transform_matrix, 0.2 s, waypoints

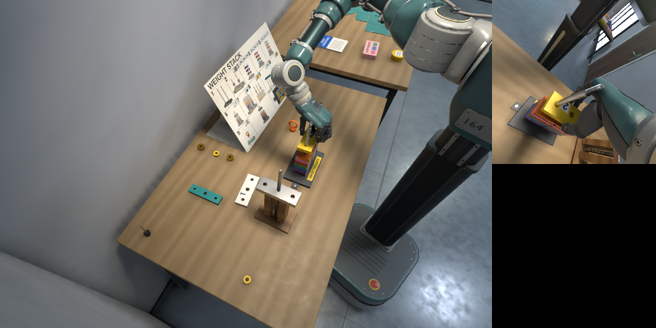R 152 -335 175, 11 8 -99, -35 94 3, 38, tips 16 9 124, 24 63 127, 7 62 126, -9 40 60, -20 38 54. Base. Camera 688 -46 868, -37 -43 -82, -72 69 -4
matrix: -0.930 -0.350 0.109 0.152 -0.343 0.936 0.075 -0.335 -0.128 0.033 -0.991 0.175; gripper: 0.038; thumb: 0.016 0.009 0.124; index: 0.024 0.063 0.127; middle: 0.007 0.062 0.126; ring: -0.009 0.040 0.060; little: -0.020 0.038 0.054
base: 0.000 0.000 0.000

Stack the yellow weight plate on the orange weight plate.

matrix: -0.930 -0.350 0.114 0.152 -0.343 0.936 0.072 -0.335 -0.132 0.028 -0.991 0.152; gripper: 0.023; thumb: 0.018 0.044 0.117; index: 0.022 0.049 0.122; middle: 0.005 0.046 0.118; ring: -0.009 0.040 0.061; little: -0.020 0.038 0.055
